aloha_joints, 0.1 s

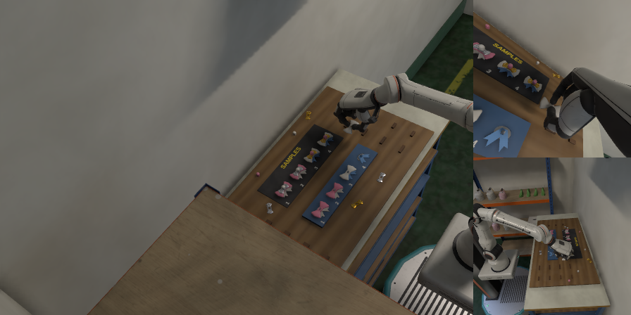R joints 16 1 108 5 41 -35, 626 -106 906, 1 -1 -100, 100 -2 1, 0, tips 25 51 155, 26 80 157, 9 64 90, -14 60 80, -31 60 72. Torso joints 318. Base. Camera 72 996 2332, 45 -42 -79, -78 -62 -12
[0.280, 0.015, 1.884, 0.083, 0.715, -0.617, 0.00, 0.025, 0.051, 0.155, 0.026, 0.080, 0.157, 0.009, 0.064, 0.090, -0.014, 0.060, 0.080, -0.031, 0.060, 0.072, 0.318, 0.000, 0.000, 0.000]

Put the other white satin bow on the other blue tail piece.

[0.227, -0.106, 2.009, 0.023, 0.713, -0.516, 0.00, 0.025, 0.056, 0.153, 0.027, 0.075, 0.155, 0.009, 0.064, 0.090, -0.014, 0.060, 0.080, -0.030, 0.059, 0.073, 0.318, 0.000, 0.000, 0.000]
